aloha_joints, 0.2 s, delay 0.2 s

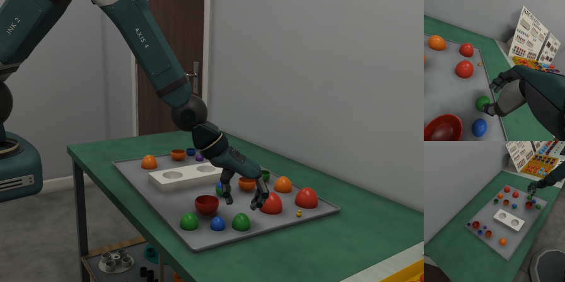R joints 41 30 119 -7 16, 479 -338 70, 13 10 -99, 59 -81 0, 39, tips 15 20 125, 24 74 126, 7 74 125. Torso joints 599. Base. Camera -111 -878 440, 65 71 -28, 75 -67 3
[0.723, 0.525, 2.077, -0.121, 0.280, 0.41, 0.015, 0.020, 0.125, 0.024, 0.074, 0.126, 0.007, 0.074, 0.125, 0.599, 0.000, 0.000, 0.000]

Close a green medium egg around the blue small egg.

[0.726, 0.591, 2.071, -0.181, 0.277, 0.49, 0.015, 0.016, 0.125, 0.024, 0.078, 0.126, 0.007, 0.078, 0.125, 0.599, 0.000, 0.000, 0.000]
